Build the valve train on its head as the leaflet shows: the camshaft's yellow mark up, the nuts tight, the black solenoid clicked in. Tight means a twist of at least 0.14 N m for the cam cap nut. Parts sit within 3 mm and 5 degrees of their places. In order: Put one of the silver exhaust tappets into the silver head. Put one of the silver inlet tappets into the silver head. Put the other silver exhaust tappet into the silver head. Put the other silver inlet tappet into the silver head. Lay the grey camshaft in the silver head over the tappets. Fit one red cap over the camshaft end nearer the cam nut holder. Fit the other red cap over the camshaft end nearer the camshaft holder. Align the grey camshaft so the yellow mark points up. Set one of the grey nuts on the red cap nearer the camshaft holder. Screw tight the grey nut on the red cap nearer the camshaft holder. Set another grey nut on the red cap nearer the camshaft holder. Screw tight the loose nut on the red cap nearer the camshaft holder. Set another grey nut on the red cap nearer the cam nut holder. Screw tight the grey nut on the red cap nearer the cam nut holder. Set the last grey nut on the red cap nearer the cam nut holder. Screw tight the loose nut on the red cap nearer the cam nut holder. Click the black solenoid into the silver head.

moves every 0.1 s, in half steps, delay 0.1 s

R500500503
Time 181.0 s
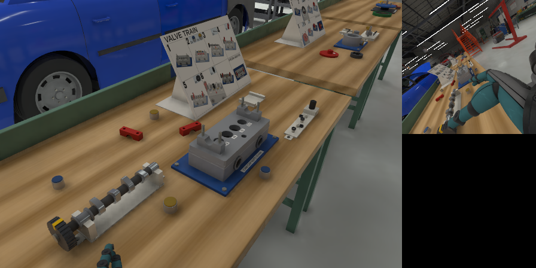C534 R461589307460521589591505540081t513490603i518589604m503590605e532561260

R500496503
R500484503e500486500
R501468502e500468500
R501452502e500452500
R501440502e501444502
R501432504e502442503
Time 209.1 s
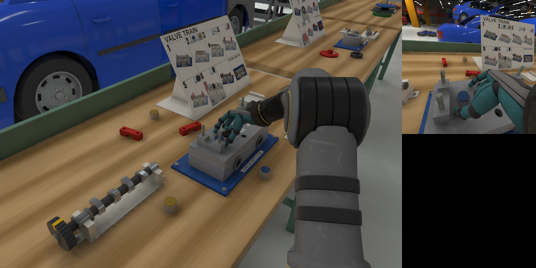C534 R519611414443579480469502595035t513508604i513576605m505537562e540544330

R511464492502498499500t501510500i501488501m500500499
R525450480502496496500t501520498i502478499m501500497
R549440462504494495500t500498500i500498500m500500501
R562438443503490493500
R559442421504488492500m500500502
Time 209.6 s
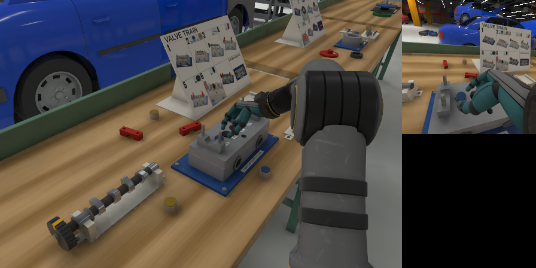C534 R524603411445581480467501594020t513517604i513564605m505536561e541540326

R537448404504486492500
R505460390505486489500
R479472387506484488500
R461484398505486489500
R457492415504488492500
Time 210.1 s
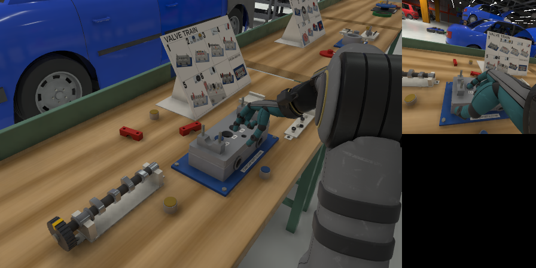C534 R528594391452585479459499591032t513509604i513570605m505536562e541530310

R458496434503490493500
R460500445501490494500
R455502444503490493500
R443506438503490493500
R424516431504488492500
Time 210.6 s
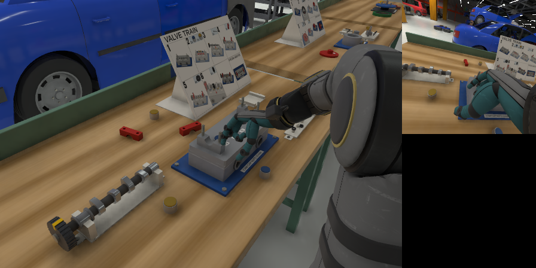C534 R520594377458588478453499588032t513509604i513570605m505536562e538525296

R408530433505484489500
R400550461506484488500
R401566492506484488500
R406580523506484488500
R415584539506486491500
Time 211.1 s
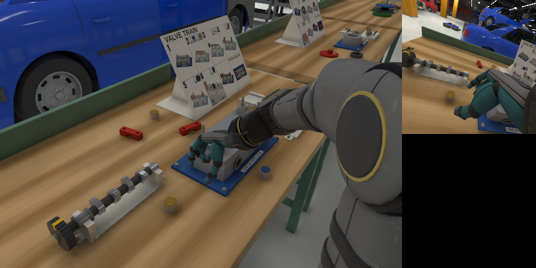C534 R502602368466592478444499583032t513509604i513570605m505536562e536524288

R434584538504488492500
R451576528504492495500
R472560515504494495500
R485542506
R494524502
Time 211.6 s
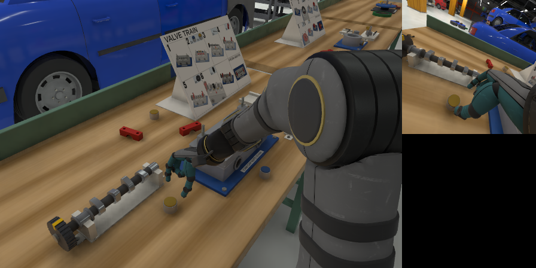C534 R491617374473594478438500578032t513509604i513570605m505536562e533527303

hold
hold
hold
hold
R497506500
R495514496
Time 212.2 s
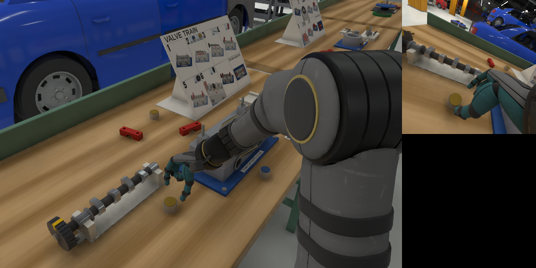C534 R490620374473594479438500578032t513509604i513570605m505536562e532528305

R490530493
R486542490
R487542492
R491532494
R495520496
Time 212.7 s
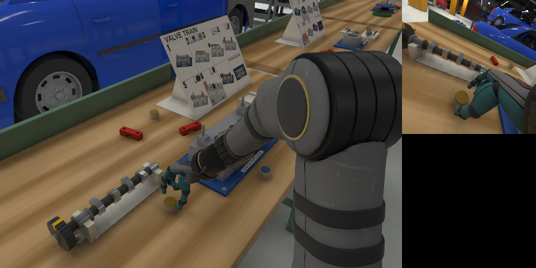C534 R488626372473594478438500578032t513509604i513570605m505536562e531529308

hold
hold
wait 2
Rt500507500i500494500
Rt500513500i500488500
Rt500513500i500488500
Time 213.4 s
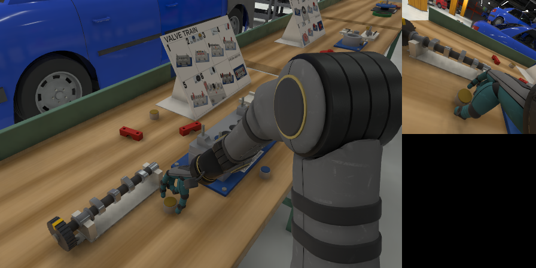C534 R488628372473594479438500578030t513510604i513569605m505536562e531530309

Rt500511500i500488500
Rt500499500i500497500
Rt500506498i501492498m500500499
Rt501515495i502484495m500500497
Rt502522493i503481493
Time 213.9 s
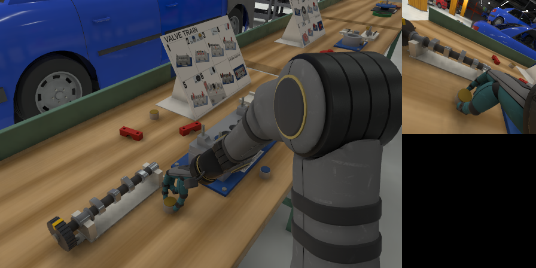C534 R488628372473594479438500578017t512518605i513559605m505536562e531530309

R500494500t502521494i503482494m500500497
R500484500t502522494i503480494m500500497
R502466503
R507444513500502500500m500500497
R519422526500506500500
